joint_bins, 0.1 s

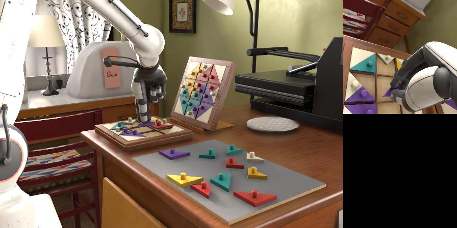R joints -32 14 105 30 37 -74, 527 407 71, 5 2 -100, 38 92 4, 1, tips 22 55 176, 33 77 177, 9 79 177, -15 61 80, -31 60 72. Torso joints 370. Camera 89 -664 371, 44 87 -24, 89 -45 0

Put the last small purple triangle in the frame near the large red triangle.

128 127 131 132 124 123 0 128 128 128 128 128 128 128 128 128 128 128 128 128 128 128 128
